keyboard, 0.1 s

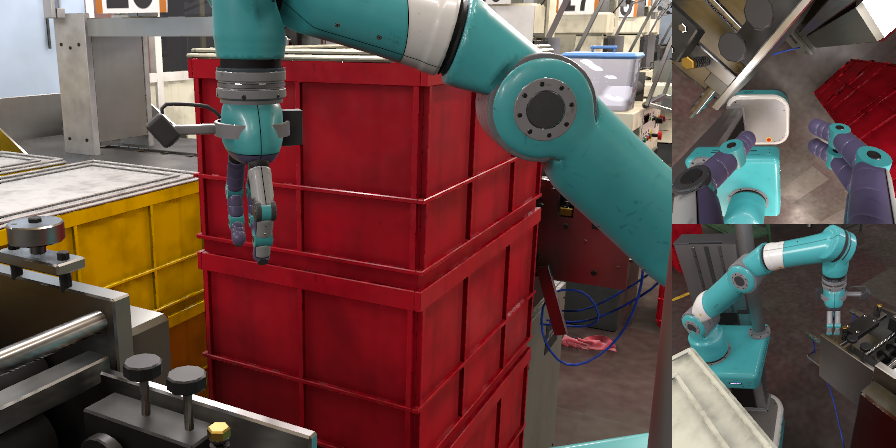R -74 182 657, -1 100 1, -30 -1 96, 43, tips 0 -31 122, 10 26 122, -10 26 122. Camera 1285, 0 25 97, 100 0 0

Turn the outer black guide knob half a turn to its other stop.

> a9 f10 s11 e8 z3 thumb 0 -12 2 index 0 9 2 middle 0 9 2
